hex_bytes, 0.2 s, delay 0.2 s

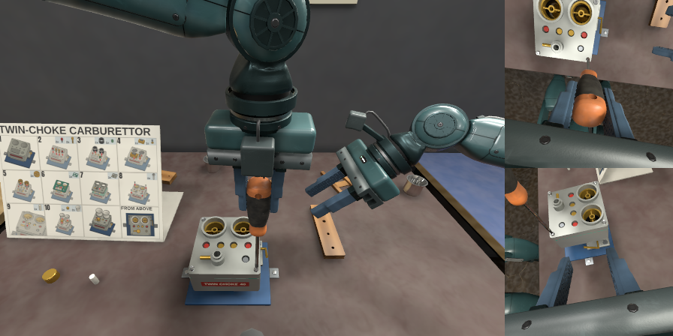R 117 300 299, -72 70 0, 0 -1 100, 43. L 9 223 221, 0 100 0, 100 0 -10, 31. Base. Head 0 37. Camera 519, 0 60 80, 100 0 0

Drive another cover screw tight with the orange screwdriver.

8008008008008008009B78018028238008005BAFFF800800800800800
